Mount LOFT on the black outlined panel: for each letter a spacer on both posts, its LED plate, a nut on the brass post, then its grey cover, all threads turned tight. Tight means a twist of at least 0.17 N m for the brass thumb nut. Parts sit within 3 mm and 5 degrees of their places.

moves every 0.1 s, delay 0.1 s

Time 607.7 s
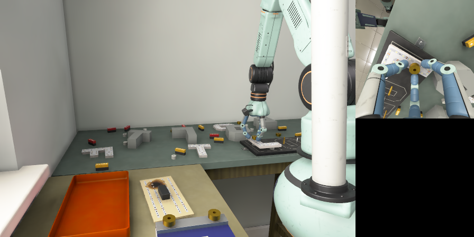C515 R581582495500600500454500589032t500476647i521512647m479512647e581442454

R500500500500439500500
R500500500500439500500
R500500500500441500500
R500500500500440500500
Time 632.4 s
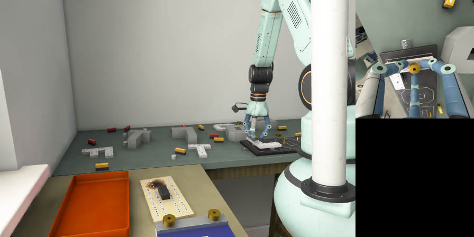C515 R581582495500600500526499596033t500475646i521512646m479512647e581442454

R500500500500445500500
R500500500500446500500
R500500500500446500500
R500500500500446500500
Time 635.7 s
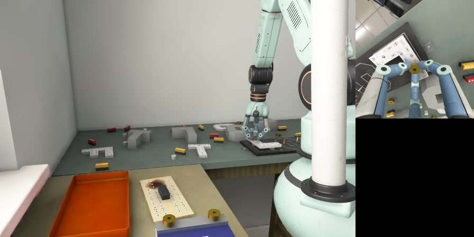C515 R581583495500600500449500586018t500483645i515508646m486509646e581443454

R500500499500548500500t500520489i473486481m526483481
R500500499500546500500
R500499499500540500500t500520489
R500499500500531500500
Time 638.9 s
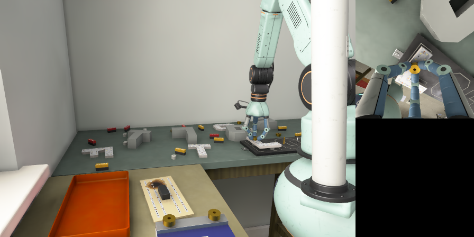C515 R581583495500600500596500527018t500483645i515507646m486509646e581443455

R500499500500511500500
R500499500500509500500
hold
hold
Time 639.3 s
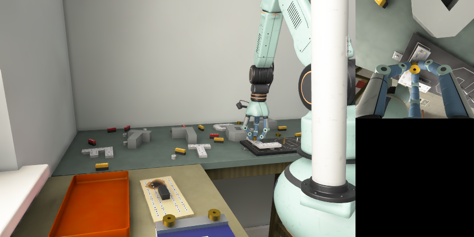C515 R581583495500600500599500516018t500483645i515507646m487509646e581443455

Rt500521488m523480482
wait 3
Ri470490480
hold
hold
R500499500500504500500
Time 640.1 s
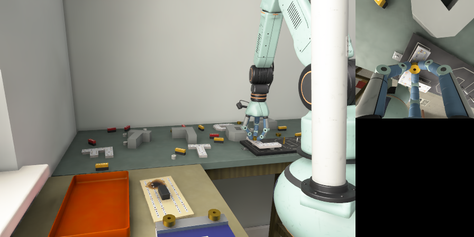C515 R581583495500600500599500517018t500483645i515508646m486509646e581443455

R500499500500508500500
R500499500500510500500m522479482
R500499500500510500500
R500499500500510500500
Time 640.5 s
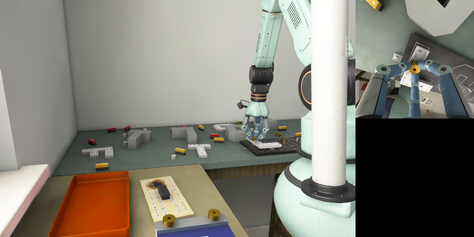C515 R581583495500600500600500506018t500483645i515508646m486508646e581443455

R500499500500510500500
R500499500500510500500
R500499500500510500500
R500499500500510500500
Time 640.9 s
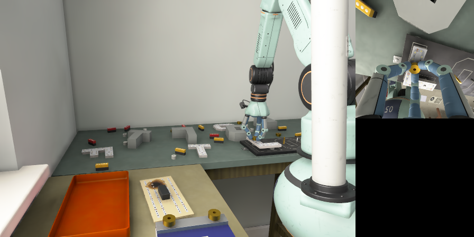C515 R581583495500600500600500492018t500483645i515508646m486509646e581443455

R500499500500510500500
R500499500500510500500
R500499500500510500500
R500499500500510500500i469492480m521478482
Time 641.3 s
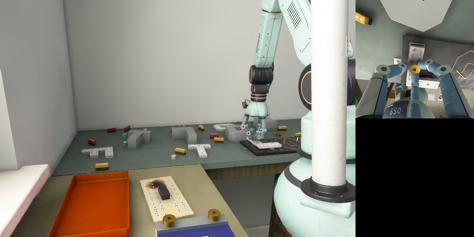C515 R581583495500600500598500479018t500483645i516507646m487509646e581443455

R500499500500510500500
R500499500500510500500
R500499500500510500500
Rt501521488m521476482
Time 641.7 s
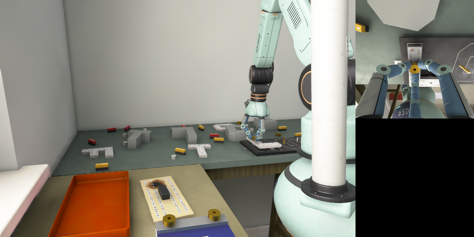C515 R581583495500600500594500465018t500483645i516507646m487509646e581443455

hold
hold
R500498500t500511495i484494492m512489493
R500497500t500499500i499500500m501500500
R500495500t500498500i502501500m498501500
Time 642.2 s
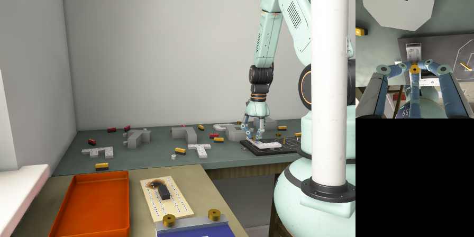C515 R581583495500600500593500463019t500482646i516506646m486510646e581442454

R500492500t500496500i503503500m496501500
R500491500t500496499m496501499
R500492500t500498500i503503500m496502500
R500495500500501500500t500498501i502503500m496501500
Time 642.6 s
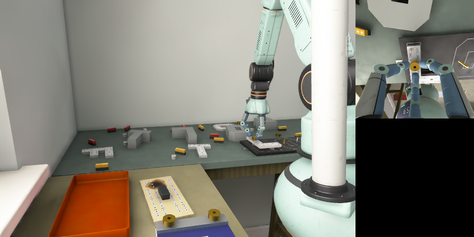C515 R581579495500600500592500462027t500478645i520509646m483512646e582440452

Rt500498501
Ri501502500m498500500
hold
Rm499500500
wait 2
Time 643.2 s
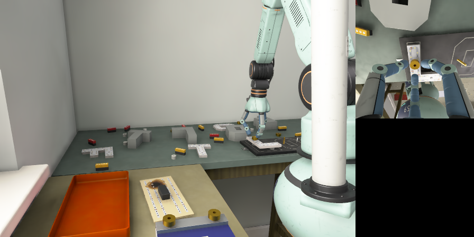C515 R581579495500600500592500461033t500476646i522512646m479512646e582440451

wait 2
R494498503500496500500t500488500i510506500m490506500
R486495507500492500500
R476495512500487500500
R468497516500483500500m496502500
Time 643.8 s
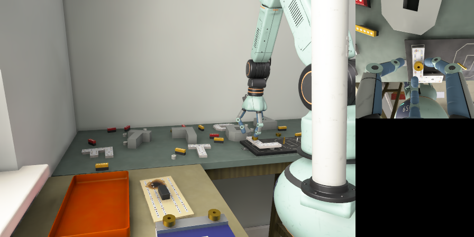C515 R576577498500600500596500472054t500464646i530517646m470517647e579441451

R461498520500479500500
R457499522500476500500
R456499522500476500500
R456500522500476501500
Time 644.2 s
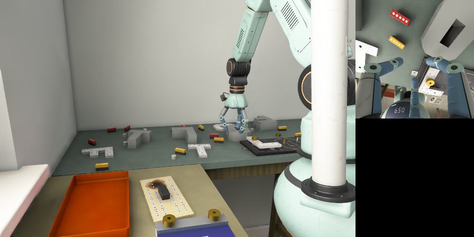C515 R558576507501600500600499506057t500464646i531518646m468518647e572445455

R455500523500476501500
R455500523500476501500
R456500523501476501500
R455500523501475501500
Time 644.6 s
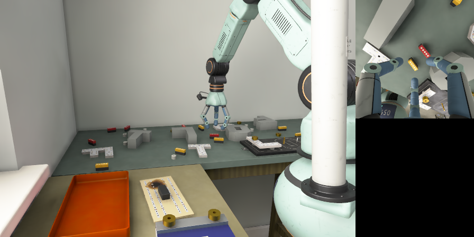C515 R536576519500600500589499546057t500464646i531518646m468518647e563453460

R456501522500476500500
R457502522500477500500
R463504519500480501500
R471505515500484501500
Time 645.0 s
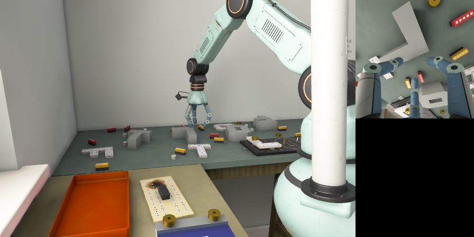C515 R520577527501600500572500570057t500464646i531518646m468518647e555464465

R481505510501489501500
R489505505501494501500
R495503502
R499501501500499500500
